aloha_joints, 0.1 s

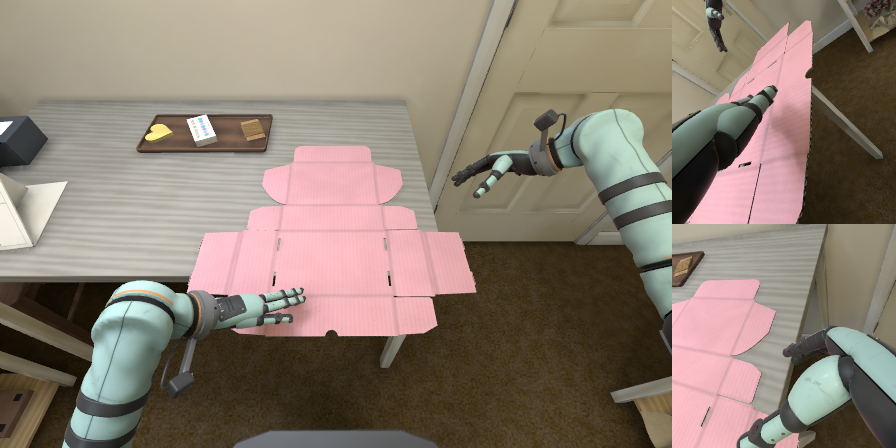R joints 45 47 -11 75 114 -96 70, 575 -251 911, -31 78 -55, 88 1 -48, 81, tips 13 -10 103, 18 88 105, 3 90 105. L joints 2 15 -9 135 74 -106 4, 344 128 809, 6 -8 -99, -54 84 -10, 23, tips 45 -88 63, 23 -121 81, 4 -126 89. Torso joints 218. Base. Head 0 43. Camera 155 -1 1333, 61 0 -79, 0 -100 0
[0.038, 0.267, -0.156, 2.352, 1.284, -1.842, 0.066, 0.29, 0.045, -0.088, 0.063, 0.023, -0.121, 0.081, 0.004, -0.126, 0.089, 0.790, 0.815, -0.198, 1.316, 1.989, -1.677, 1.221, 1.00, 0.013, -0.010, 0.103, 0.018, 0.088, 0.105, 0.003, 0.090, 0.105, 0.218, 0.000, 0.000, 0.000, -0.002, 0.753]

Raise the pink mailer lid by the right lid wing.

[-0.001, 0.243, -0.163, 2.310, 1.239, -1.779, -0.027, 0.28, 0.043, -0.089, 0.063, 0.023, -0.120, 0.082, 0.004, -0.129, 0.085, 0.814, 0.775, -0.183, 1.170, 2.088, -1.654, 1.318, 1.00, 0.013, -0.011, 0.104, 0.018, 0.089, 0.104, 0.003, 0.090, 0.105, 0.218, 0.000, 0.000, 0.000, -0.003, 0.753]
